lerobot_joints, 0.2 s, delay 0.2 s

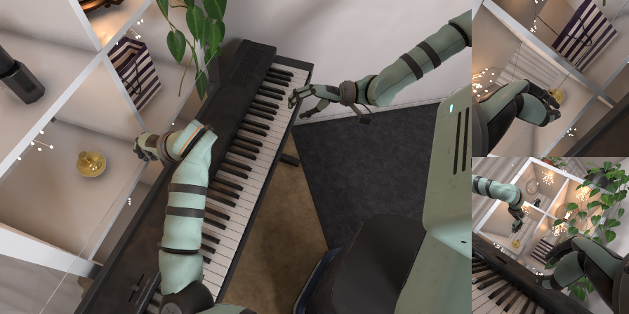R joints 108 105 -123 136 98 41 -23, 511 -218 853, 51 55 -66, 68 22 70, 33, tips 13 17 104, 18 63 106, 3 62 106. L joints 87 35 -46 86 52 -111 97, 729 116 867, 29 16 -94, -93 -19 -32, 1, tips 13 -32 104, 20 -46 106, 2 -46 106. Torso joints 99. Camera 328 261 1450, 34 -38 -86, -81 -59 -5
{"right_j1.pos": 107.8, "right_j2.pos": 104.8, "right_j3.pos": -123.1, "right_j4.pos": 136.3, "right_j5.pos": 98.2, "right_j6.pos": 41.4, "right_j7.pos": -22.9, "right_grip.pos": 41, "right_thumb_x.pos": 12.7, "right_thumb_y.pos": 16.5, "right_thumb_z.pos": 104.2, "right_index_x.pos": 17.9, "right_index_y.pos": 62.5, "right_index_z.pos": 105.6, "right_middle_x.pos": 3.2, "right_middle_y.pos": 61.8, "right_middle_z.pos": 105.6, "left_j1.pos": 87.0, "left_j2.pos": 34.7, "left_j3.pos": -45.9, "left_j4.pos": 85.6, "left_j5.pos": 52.4, "left_j6.pos": -110.7, "left_j7.pos": 97.3, "left_grip.pos": 1, "left_thumb_x.pos": 13.3, "left_thumb_y.pos": -32.4, "left_thumb_z.pos": 103.6, "left_index_x.pos": 19.7, "left_index_y.pos": -45.6, "left_index_z.pos": 105.6, "left_middle_x.pos": 2.1, "left_middle_y.pos": -45.9, "left_middle_z.pos": 105.8, "t1.pos": 98.6}

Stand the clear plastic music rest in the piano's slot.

{"right_j1.pos": 107.9, "right_j2.pos": 105.1, "right_j3.pos": -123.1, "right_j4.pos": 136.5, "right_j5.pos": 98.1, "right_j6.pos": 41.3, "right_j7.pos": -22.9, "right_grip.pos": 41, "right_thumb_x.pos": 12.6, "right_thumb_y.pos": 16.1, "right_thumb_z.pos": 104.3, "right_index_x.pos": 17.9, "right_index_y.pos": 62.4, "right_index_z.pos": 105.1, "right_middle_x.pos": 3.2, "right_middle_y.pos": 61.5, "right_middle_z.pos": 105.2, "left_j1.pos": 86.7, "left_j2.pos": 34.7, "left_j3.pos": -46.1, "left_j4.pos": 85.6, "left_j5.pos": 52.1, "left_j6.pos": -110.6, "left_j7.pos": 97.5, "left_grip.pos": 19, "left_thumb_x.pos": 13.6, "left_thumb_y.pos": -22.3, "left_thumb_z.pos": 103.8, "left_index_x.pos": 19.6, "left_index_y.pos": -55.8, "left_index_z.pos": 105.5, "left_middle_x.pos": 2.0, "left_middle_y.pos": -56.2, "left_middle_z.pos": 105.7, "t1.pos": 98.5}
